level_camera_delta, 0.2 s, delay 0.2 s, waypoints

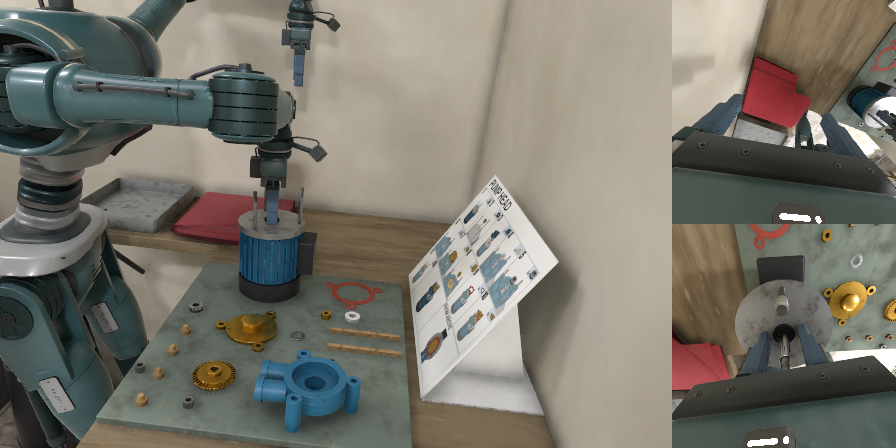R -96 375 949, 0 100 -1, 10 -1 -100, 39. L -83 156 1340, 0 100 0, 10 0 -100, 110. Base. Camera 553, 3 38 93, 100 -8 0

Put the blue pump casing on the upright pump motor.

R500450500502500500500 B499499500
